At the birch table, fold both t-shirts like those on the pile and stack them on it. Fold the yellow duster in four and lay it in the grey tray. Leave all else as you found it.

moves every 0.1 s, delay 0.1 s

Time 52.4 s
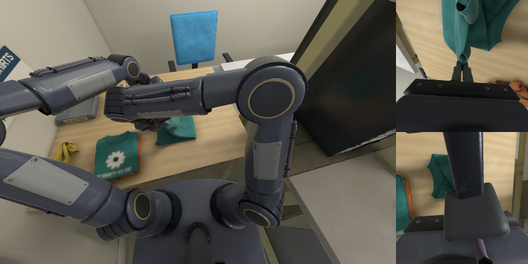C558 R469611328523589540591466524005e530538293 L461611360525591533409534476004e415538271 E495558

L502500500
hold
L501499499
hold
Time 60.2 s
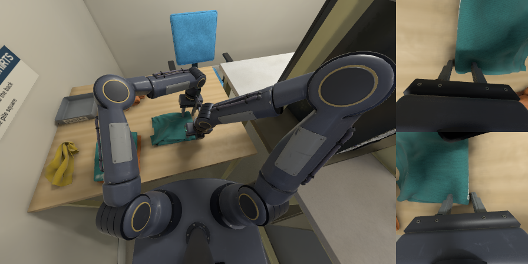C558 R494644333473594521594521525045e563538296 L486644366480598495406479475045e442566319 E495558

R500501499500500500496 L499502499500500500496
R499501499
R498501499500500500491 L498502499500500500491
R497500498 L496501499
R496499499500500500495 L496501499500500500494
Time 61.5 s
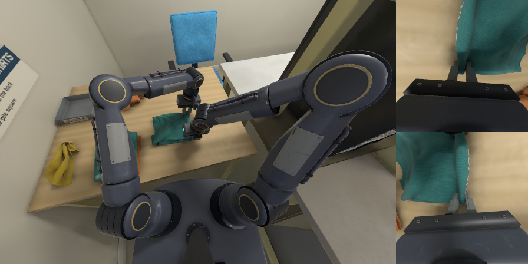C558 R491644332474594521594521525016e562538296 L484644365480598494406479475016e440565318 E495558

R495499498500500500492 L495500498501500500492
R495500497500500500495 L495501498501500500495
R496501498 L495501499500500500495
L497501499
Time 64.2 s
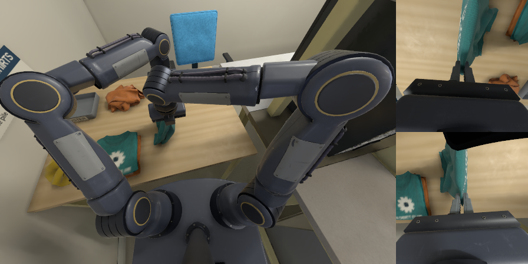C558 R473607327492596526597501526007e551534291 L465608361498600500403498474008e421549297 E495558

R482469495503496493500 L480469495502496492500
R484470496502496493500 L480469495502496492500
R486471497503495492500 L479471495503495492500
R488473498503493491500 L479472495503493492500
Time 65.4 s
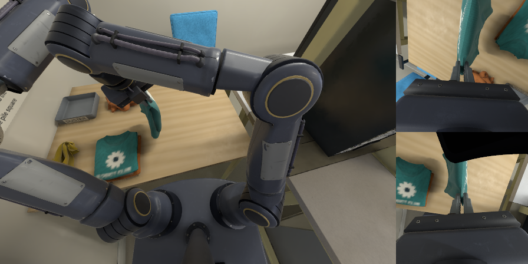C558 R459579328505592539577471557007e533537292 L441580355522596518423528443008e411540270 E495558

R496494504503486497500 L481494494503486496500
R495496504503486497500 L481496494503486497500
R493498504504486497500 L481497493503486498500
R491498504504486498500 L480497491503486499500
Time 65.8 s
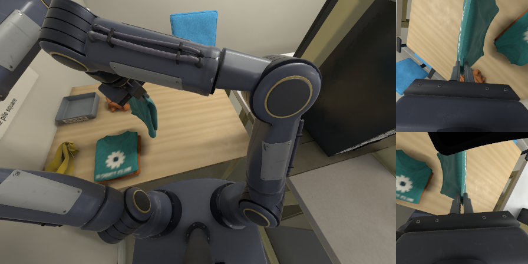C558 R457577329502590543563465569007e533537292 L433577353524594526437535431008e412537261 E495558

R490498504503486499500 L480497490503486499500
R489498504503485499500 L480498490503486499500
R488498504503485498500 L480498490503486498500
R486498503504486498500 L479498489503485498500
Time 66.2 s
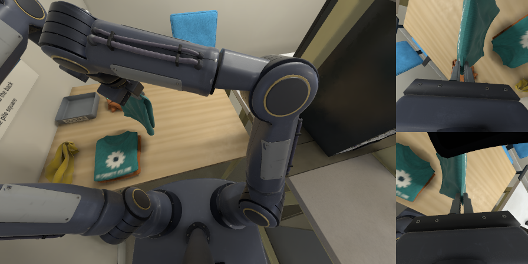C558 R453576332495588547547460579007e532537293 L424577350519592535453540421008e417534252 E495558

R485498504504486498500 L478498488503485498500
R485498503503486499500 L479498488503486499500
R485499504503486499500 L478498488503486499500
R484499504503485499500 L478499488503486499500
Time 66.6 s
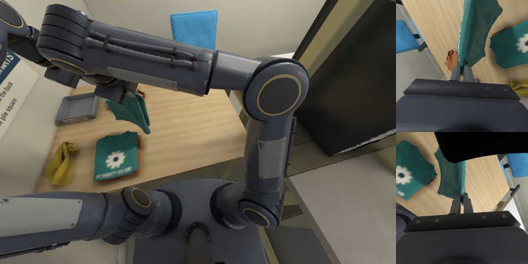C558 R446576333488586550529455585007e530538295 L415576346514590542471544415008e422532244 E495558

R483499503502485499500 L478499488502486499500
R482500503502485500500 L477500487501485500500
R480500503502486501500e493508510 L477500486501485501500
R478500502501485501500 L476500485501485501500e515497493
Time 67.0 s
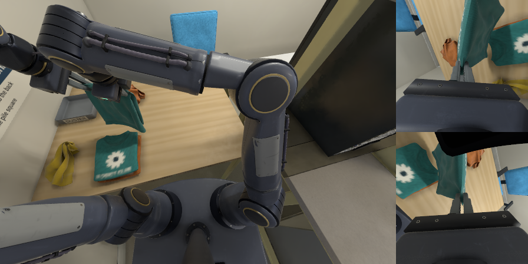C558 R439576335479585549511452587007e528540297 L405576341506588547489547413008e428531239 E495558

R476500502501485500500 L475500485501486500500
R475500502501486500500 L475500486501486500500
R473501501501486500500 L475501485501485500500
R474501501501486500500 L476501484501485501500
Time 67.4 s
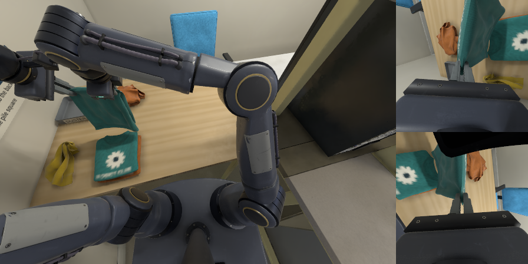C558 R429576337469584544493451587007e523544301 L395577335496587548507549413008e433530237 E495558

R479501501502488501500 L481500487501489501500
R485500501501491501500 L487500490501492500500
R493499500 L494499495
L498499497500498500500
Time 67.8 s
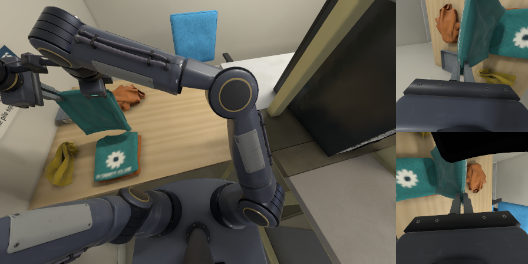C558 R420577337462583540479450584007e517548303 L386578330488587548521550416008e436530236 E495558

R501499499
hold
hold
hold
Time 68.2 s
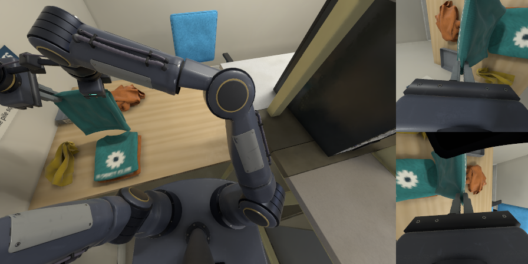C558 R419577337461583539478450584007e516548303 L386578329487587548523550416008e436530236 E495558

hold
hold
hold
hold
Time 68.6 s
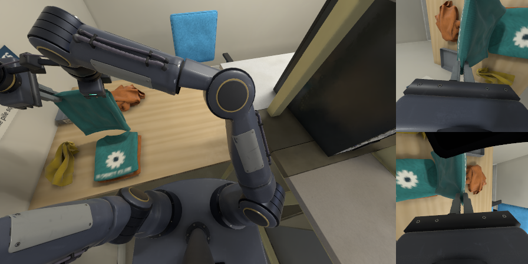C558 R419577337461583539478450584007e516548303 L386578329487587548522550416008e436530236 E495558

hold
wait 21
Le494502497
hold
Le490503495
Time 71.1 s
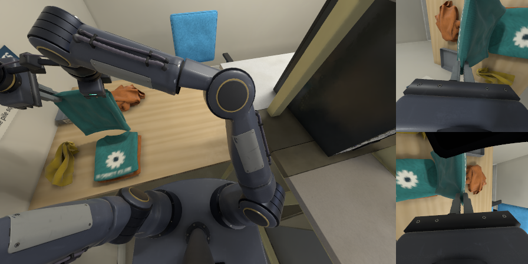C558 R419577337461583539478450584007e516548303 L386578330487587548522550416008e435530235 E495558

hold
R500500502501499500500 L501501503e489502498
R499502508 L499503509501500500500e489502503
R498507515501500500500 L498507516502500500500
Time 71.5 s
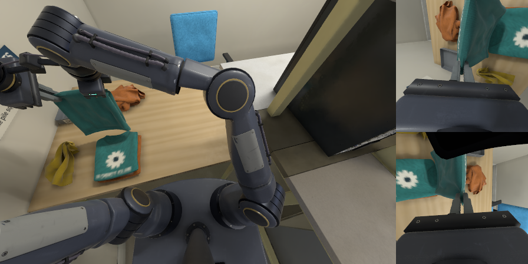C558 R419577338461583539478450584007e516549303 L385578330487587548523550416008e432531234 E495558

R497513520502500500500 L496512519502499501500
R498518518503500501500 L497517518502500501500
R499522513503500501500 L499522513503500501500
R501524505504500501500 L501524505504500501500
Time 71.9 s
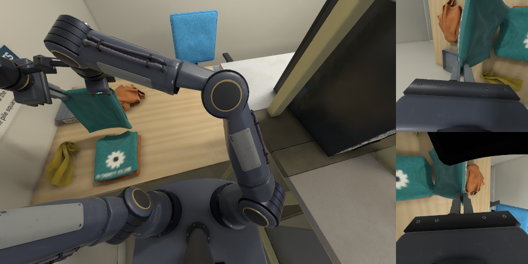C558 R417582345461582541478448583007e515551305 L384583337486585550522552417008e427531238 E495558

R502524499504499501500 L502523498505500501500
R505518489504499501500 L504517489504500501500
R507511480503500501500e511492498 L506511479503499501500
R508505473502500501500 L508506473502499501500
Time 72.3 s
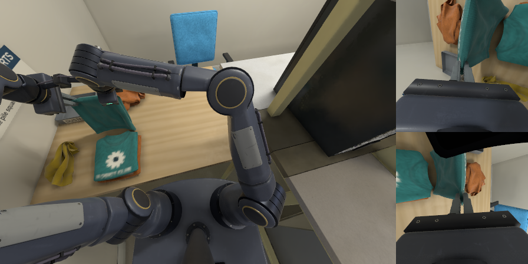C558 R418592345459579545478444580007e519550306 L384592337486582555521557420008e429531236 E495558

R508505473502500500500 L508505472502500500500
R508508473 L508507473
R507509473 L507509474
R508510474 L508511475
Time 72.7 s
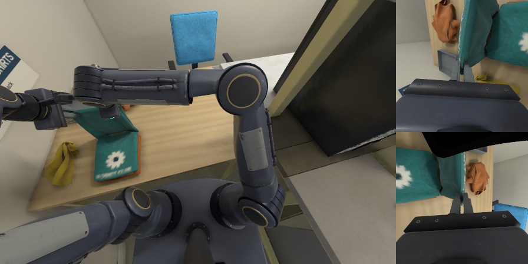C558 R421596333459578548479441578007e523545303 L387596325485581557521559422008e437532226 E495558

R508512474 L508512474
R508513474 L508513474
R507514475 L507514475
R507515476499500500500 L507515476499500500500
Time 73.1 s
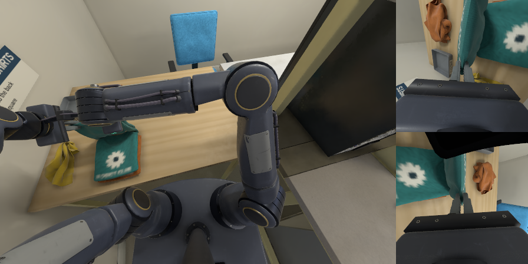C558 R423600324459578547479441578007e525543300 L390601317485581557521559422008e441533220 E495558

R507517476498500500500 L507516476498500500500
R508518477 L507517477498500500500e513504491
R507518478499499499500 L507518478498500500500e512503492
R506518478498499499500 L506519478
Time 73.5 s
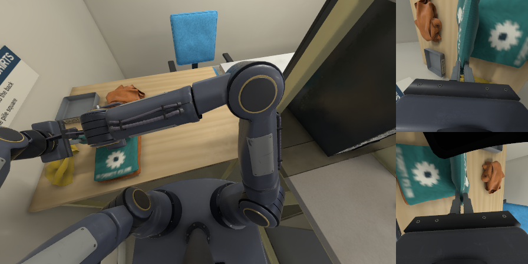C558 R426607315459579546479443579007e525542298 L392608307485582555521557421008e446535215 E495558

R506519478497500499500e496501500 L506520478498500499500
R507520479497500499500 L506519479497499499500
R507521480497500499500 L507520480496499499500
R506521480496500499500 L507521480496500499500
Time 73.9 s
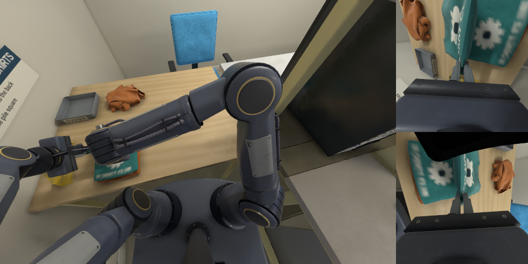C558 R428615306460581543478446581007e523542297 L395616298486584553522555419008e449536212 E495558

R506522480496499499500 L506522480496500499500
R506522482496499499500 L505522481495500499500
R506523482495500499500 L505522482494500499500
R505520484494500498500 L505520485494500499500
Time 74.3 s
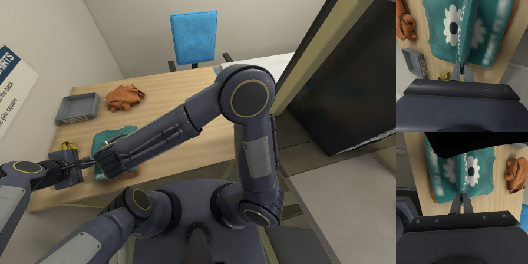C558 R430626297461584538477451584007e520543296 L397627290487587547522549416008e450536212 E495558

R504515488495500498500 L504515488496500499500
R503509493 L503509492497500499500
hold
hold
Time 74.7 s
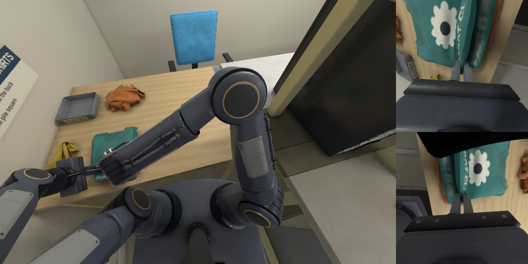C558 R431631293463586534477456587007e518544297 L398632286489590543523545413008e449536213 E495558

hold
R501499499499499500515 L501499500499499500514
R501498499500500500500 L501499500500500500500
R501498500500500500500 L501499499500500500500e497502495
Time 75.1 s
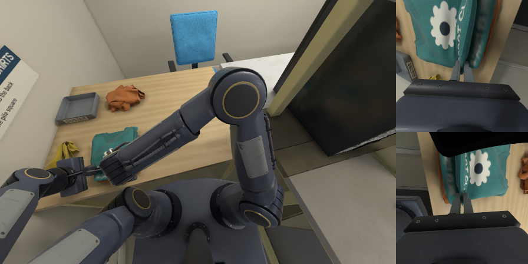C558 R431631293462586533477456587007e518544297 L398632286488590542523544413008e449535213 E495558

L501499499e491507487
Le487510482
Le485512480
Le485513480
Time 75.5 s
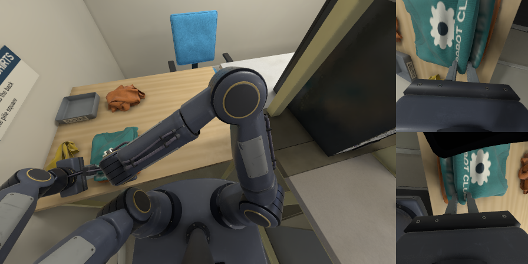C558 R431631293463586534477456587022e518544297 L398632285489590543523544413022e447538209 E495558

Le484514481
Le482516480
R501500499500500500503 L501499500500500500503e482517481
R501499498 L501499499499500500500e488512487
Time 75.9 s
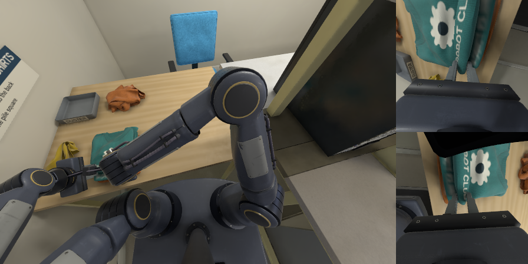C558 R431631293463586534477456587022e518544297 L398632286489590543523544413022e440544200 E495558

R502498497499500500500 L501498497
R502497494497500500500 L502497494497500500500
R503498491495500499500 L504497491495500499497
R503498489494500498497 L504498489494500498500
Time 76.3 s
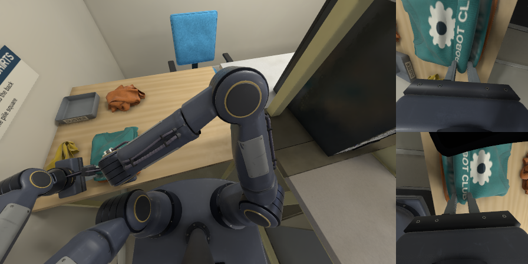C558 R432631291463587531476459588025e519543297 L398631284489591540523542412025e438547196 E495558

R504499489493500498500 L504499488493500498509
R504500488493500498500 L504500488493500498500
R504500489493500498500 L504500489493500499500
R504499488493500498500 L504499488493500498500
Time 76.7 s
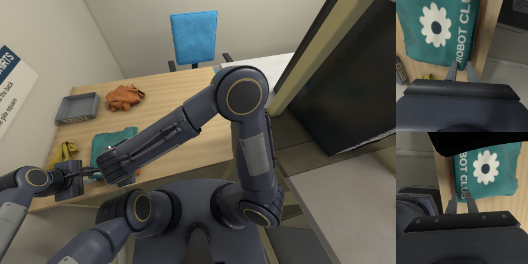C558 R433630287466591523475468591022e520544299 L400631279492595531525532409022e439547196 E495558

R504499489492500499500 L504499488492500498500
R504498488492500499500 L504498489492500498500
R504497489493500498500e501505509 L504497489493500498500
R503495491494500498503 L503495491493500498500
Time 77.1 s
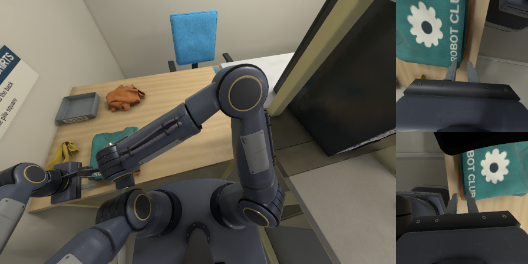C558 R434630282468594513475478594022e520545301 L401631274494598521525522406024e440545198 E495558

R502493494493500498500 L502492494493500499500
R502491496494500499500 L502491497495500499500
R502490498496500499500 L502490498496500499500
R501489499498500499500 L501489499
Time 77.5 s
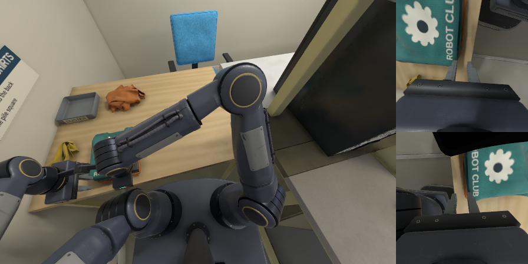C558 R435627280470595505474487596025e521547304 L402628272496599513526514404024e440544199 E495558

R501490499498500499500 L501489499498500499500
R501489499498500500500 L501489499498500499500
R501489500498500500500 L501490499
R501491500 L501491500499500500500
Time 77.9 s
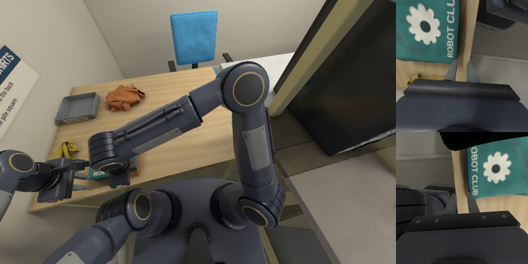C558 R435622280471596502474490596025e523547305 L402623272498600510526510404024e439544200 E495558

R501494500499500500500 L501493500499500500500
R501496499
R501498500
hold
